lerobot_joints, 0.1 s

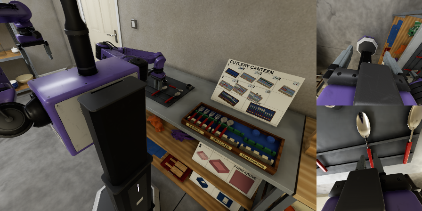R joints 96 -5 -79 134 121 -94 -11, 179 -522 919, 0 0 -100, -100 -2 0, 25. L joints 146 2 41 71 8 -101 69, 523 39 1182, 0 0 -100, 0 -100 0, 94. Torso joints 757. Base. Camera -465 210 1486, 52 -60 -60, -74 -67 3
{"right_j1.pos": 95.7, "right_j2.pos": -5.5, "right_j3.pos": -79.0, "right_j4.pos": 134.3, "right_j5.pos": 121.4, "right_j6.pos": -94.2, "right_j7.pos": -11.3, "right_grip.pos": 26, "left_j1.pos": 145.9, "left_j2.pos": 1.9, "left_j3.pos": 41.3, "left_j4.pos": 70.8, "left_j5.pos": 8.0, "left_j6.pos": -100.8, "left_j7.pos": 69.2, "left_grip.pos": 100, "t1.pos": 757.2, "forward.pos": 0.0, "left.pos": 0.0, "turn_left.pos": 0.0}

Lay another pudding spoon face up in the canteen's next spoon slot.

{"right_j1.pos": 95.5, "right_j2.pos": -5.4, "right_j3.pos": -78.6, "right_j4.pos": 134.2, "right_j5.pos": 121.7, "right_j6.pos": -93.9, "right_j7.pos": -11.5, "right_grip.pos": 26, "left_j1.pos": 145.9, "left_j2.pos": 1.9, "left_j3.pos": 41.3, "left_j4.pos": 70.8, "left_j5.pos": 8.0, "left_j6.pos": -100.8, "left_j7.pos": 69.2, "left_grip.pos": 100, "t1.pos": 757.1, "forward.pos": -0.2, "left.pos": 0.0, "turn_left.pos": 0.0}
